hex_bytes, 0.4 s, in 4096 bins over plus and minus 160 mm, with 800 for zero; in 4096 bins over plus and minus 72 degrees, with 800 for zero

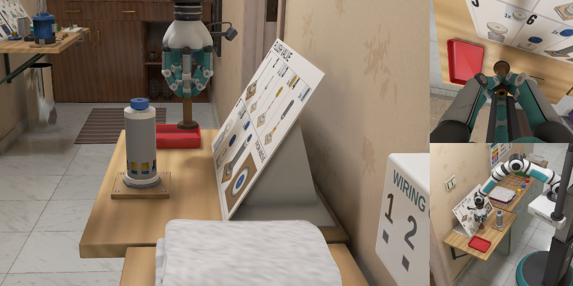R -55 253 1081, 0 100 -1, -58 -1 -81, 14, tips 0 -13 147, 13 -4 146, 9 13 147, -9 14 148, -14 -4 146. Camera 1157, 1 33 94, 100 -2 0

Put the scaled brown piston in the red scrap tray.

3EC5BE89F8097FD7F3FFD8008008008008008008008008008008008007F38107F5
